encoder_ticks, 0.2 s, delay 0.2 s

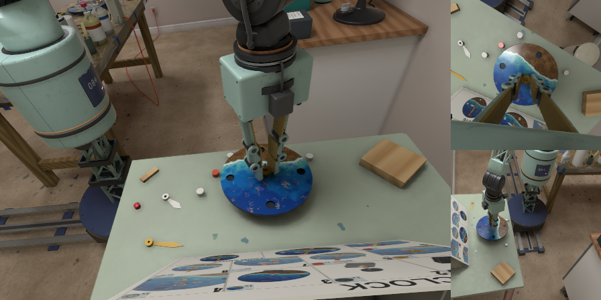R joints 36 50 99 0 31 34, 684 -477 80, 0 0 -100, 94 34 0, 25. Torso joints 231. Camera 631 -840 493, -5 71 -70, 99 -3 -11
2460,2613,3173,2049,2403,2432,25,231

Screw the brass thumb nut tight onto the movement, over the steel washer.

2460,2614,3173,2052,2402,2873,0,231
